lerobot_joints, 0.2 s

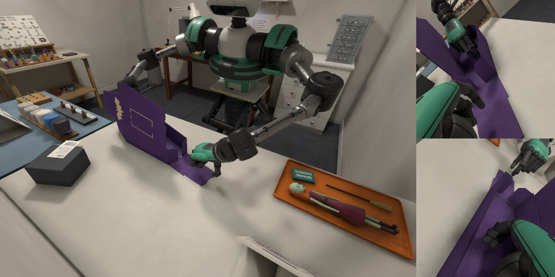R joints 69 48 -68 93 95 -61 -45, 517 -123 797, 0 -1 -100, 17 98 -1, 62, tips 15 12 125, 23 92 125, 6 87 124, -10 41 60, -22 40 54. L joints 85 48 -85 70 128 -71 -83, 556 197 821, -2 -13 -99, 6 99 -13, 40, tips 15 -8 119, 15 -84 119, 6 -44 74, -10 -40 66, -21 -39 59. Torso joints 197. Base. Camera 917 463 1272, -66 -47 -59, -59 80 3
{"right_j1.pos": 69.4, "right_j2.pos": 48.5, "right_j3.pos": -68.2, "right_j4.pos": 93.4, "right_j5.pos": 94.8, "right_j6.pos": -61.5, "right_j7.pos": -45.4, "right_grip.pos": 65, "right_thumb_x.pos": 15.2, "right_thumb_y.pos": 12.3, "right_thumb_z.pos": 125.1, "right_index_x.pos": 23.3, "right_index_y.pos": 92.3, "right_index_z.pos": 125.4, "right_middle_x.pos": 6.2, "right_middle_y.pos": 86.9, "right_middle_z.pos": 124.5, "right_ring_x.pos": -10.0, "right_ring_y.pos": 40.9, "right_ring_z.pos": 60.0, "right_little_x.pos": -21.6, "right_little_y.pos": 39.9, "right_little_z.pos": 54.2, "left_j1.pos": 85.5, "left_j2.pos": 48.0, "left_j3.pos": -85.3, "left_j4.pos": 69.8, "left_j5.pos": 128.0, "left_j6.pos": -70.9, "left_j7.pos": -83.1, "left_grip.pos": 42, "left_thumb_x.pos": 15.3, "left_thumb_y.pos": -8.4, "left_thumb_z.pos": 119.3, "left_index_x.pos": 15.5, "left_index_y.pos": -84.1, "left_index_z.pos": 119.2, "left_middle_x.pos": 6.5, "left_middle_y.pos": -43.6, "left_middle_z.pos": 74.1, "left_ring_x.pos": -9.8, "left_ring_y.pos": -39.9, "left_ring_z.pos": 65.9, "left_little_x.pos": -21.5, "left_little_y.pos": -39.3, "left_little_z.pos": 59.2, "t1.pos": 196.9, "forward.pos": 0.0, "left.pos": 0.0, "turn_left.pos": 0.0}

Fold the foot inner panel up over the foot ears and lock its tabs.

{"right_j1.pos": 68.5, "right_j2.pos": 48.0, "right_j3.pos": -69.1, "right_j4.pos": 92.1, "right_j5.pos": 94.3, "right_j6.pos": -61.2, "right_j7.pos": -46.4, "right_grip.pos": 80, "right_thumb_x.pos": 15.0, "right_thumb_y.pos": 1.5, "right_thumb_z.pos": 125.1, "right_index_x.pos": 24.1, "right_index_y.pos": 93.3, "right_index_z.pos": 125.5, "right_middle_x.pos": 6.2, "right_middle_y.pos": 93.9, "right_middle_z.pos": 125.5, "right_ring_x.pos": -10.0, "right_ring_y.pos": 41.0, "right_ring_z.pos": 63.0, "right_little_x.pos": -20.6, "right_little_y.pos": 39.9, "right_little_z.pos": 57.2, "left_j1.pos": 85.5, "left_j2.pos": 47.4, "left_j3.pos": -85.3, "left_j4.pos": 68.9, "left_j5.pos": 128.0, "left_j6.pos": -71.3, "left_j7.pos": -83.3, "left_grip.pos": 43, "left_thumb_x.pos": 15.3, "left_thumb_y.pos": -8.4, "left_thumb_z.pos": 117.3, "left_index_x.pos": 15.5, "left_index_y.pos": -85.4, "left_index_z.pos": 118.5, "left_middle_x.pos": 5.5, "left_middle_y.pos": -43.6, "left_middle_z.pos": 74.2, "left_ring_x.pos": -9.8, "left_ring_y.pos": -39.9, "left_ring_z.pos": 65.7, "left_little_x.pos": -21.3, "left_little_y.pos": -39.3, "left_little_z.pos": 59.2, "t1.pos": 196.0, "forward.pos": 0.1, "left.pos": 0.1, "turn_left.pos": 0.0}
